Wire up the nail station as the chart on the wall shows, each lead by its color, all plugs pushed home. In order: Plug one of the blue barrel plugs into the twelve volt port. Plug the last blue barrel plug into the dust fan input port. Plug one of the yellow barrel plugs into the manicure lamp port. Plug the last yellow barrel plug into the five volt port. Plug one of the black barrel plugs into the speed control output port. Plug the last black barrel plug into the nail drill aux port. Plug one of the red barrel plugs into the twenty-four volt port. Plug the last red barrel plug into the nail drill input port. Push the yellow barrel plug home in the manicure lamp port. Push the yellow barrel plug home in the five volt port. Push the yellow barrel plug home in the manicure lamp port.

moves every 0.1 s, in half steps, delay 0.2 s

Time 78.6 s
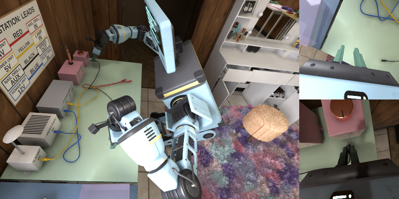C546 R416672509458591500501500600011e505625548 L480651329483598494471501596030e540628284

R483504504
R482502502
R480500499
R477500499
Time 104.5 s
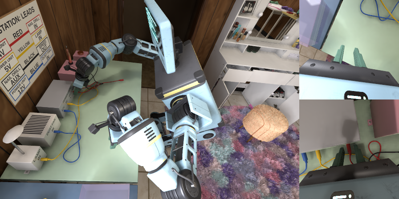C546 R411674424460592500501500600030e484617481 L480651329483598494471501596030e540629284

R524452500500490500500
R543442502500472500500
R555448506502454499500
R554464512499444498500e510476575
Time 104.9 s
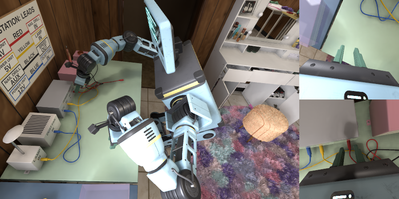C546 R417665424460592496491500600030e485611487 L480651329483598494471501596030e540629284

R547480516499440498500e511488577
R542494520499438498500
R539500522499440498500
R536504524499440498500
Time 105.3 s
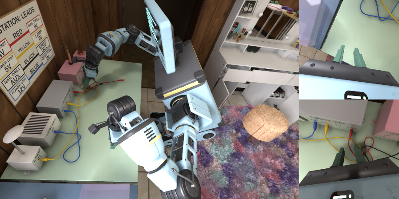C546 R426660427464592482454500589030e487608499 L480651329483598494471501596030e540628284

R537504526500440500500
R537504526500440500500e505524547
R537504526501440497500e508524543
R537504526501440497500e505526535
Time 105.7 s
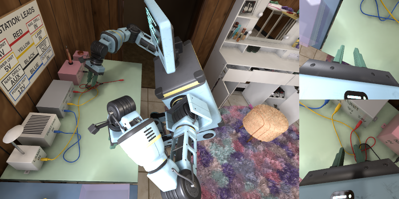C546 R434660432475591468420499560030e488613513 L480651329483598494471501596030e540629284

R538504527499440498500e505526533
R538504527500440500500e506526530
R538504527500440500500e504524524
R538504527499440498500e504522519
